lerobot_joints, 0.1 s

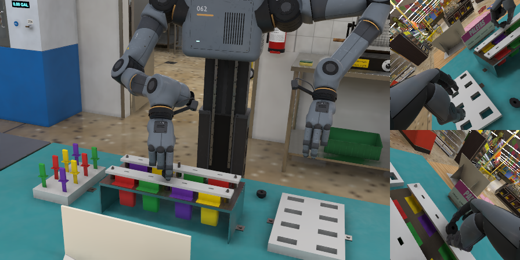R joints 36 21 -46 87 17 -65 40, 638 -27 151, 0 0 -100, 97 26 0, 13, tips 17 26 123, 25 65 125, 6 45 64, -14 43 56. L joints 31 106 -73 132 19 -29 83, 460 336 196, 1 1 -100, -100 7 0, 44, tips 17 -17 124, 26 -77 125, 6 -77 125, -13 -40 67. Torso joints 841. Base. Camera 1538 260 622, -91 -22 -35, -25 97 4
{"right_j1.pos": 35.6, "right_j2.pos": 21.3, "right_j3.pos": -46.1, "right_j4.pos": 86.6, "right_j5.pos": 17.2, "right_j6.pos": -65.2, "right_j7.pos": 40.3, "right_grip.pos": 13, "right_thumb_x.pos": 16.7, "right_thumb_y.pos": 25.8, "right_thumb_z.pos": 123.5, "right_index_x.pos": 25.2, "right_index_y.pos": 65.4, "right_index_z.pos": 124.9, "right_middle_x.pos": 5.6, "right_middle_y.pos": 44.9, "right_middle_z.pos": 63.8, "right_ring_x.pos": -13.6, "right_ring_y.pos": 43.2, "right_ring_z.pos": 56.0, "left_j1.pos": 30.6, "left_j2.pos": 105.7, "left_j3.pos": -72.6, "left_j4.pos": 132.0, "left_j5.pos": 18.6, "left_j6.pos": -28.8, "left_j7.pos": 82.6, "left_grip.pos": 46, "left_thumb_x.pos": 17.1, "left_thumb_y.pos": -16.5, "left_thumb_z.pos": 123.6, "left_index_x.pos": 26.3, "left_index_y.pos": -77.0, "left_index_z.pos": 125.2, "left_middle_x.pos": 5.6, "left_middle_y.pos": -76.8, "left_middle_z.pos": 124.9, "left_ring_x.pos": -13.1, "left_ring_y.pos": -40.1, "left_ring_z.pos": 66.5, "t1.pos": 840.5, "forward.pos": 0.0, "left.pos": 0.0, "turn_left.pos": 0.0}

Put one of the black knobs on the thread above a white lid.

{"right_j1.pos": 35.3, "right_j2.pos": 21.2, "right_j3.pos": -46.3, "right_j4.pos": 86.1, "right_j5.pos": 16.9, "right_j6.pos": -64.4, "right_j7.pos": 40.3, "right_grip.pos": 0, "right_thumb_x.pos": 18.8, "right_thumb_y.pos": 37.9, "right_thumb_z.pos": 120.1, "right_index_x.pos": 24.2, "right_index_y.pos": 53.7, "right_index_z.pos": 120.8, "right_middle_x.pos": 5.6, "right_middle_y.pos": 45.0, "right_middle_z.pos": 63.8, "right_ring_x.pos": -13.5, "right_ring_y.pos": 43.2, "right_ring_z.pos": 56.0, "left_j1.pos": 30.6, "left_j2.pos": 105.7, "left_j3.pos": -72.6, "left_j4.pos": 132.0, "left_j5.pos": 18.6, "left_j6.pos": -28.8, "left_j7.pos": 82.6, "left_grip.pos": 46, "left_thumb_x.pos": 17.2, "left_thumb_y.pos": -16.6, "left_thumb_z.pos": 123.6, "left_index_x.pos": 26.3, "left_index_y.pos": -76.8, "left_index_z.pos": 125.1, "left_middle_x.pos": 5.6, "left_middle_y.pos": -77.0, "left_middle_z.pos": 124.4, "left_ring_x.pos": -13.3, "left_ring_y.pos": -40.2, "left_ring_z.pos": 65.9, "t1.pos": 840.5, "forward.pos": 0.0, "left.pos": 0.0, "turn_left.pos": 0.0}
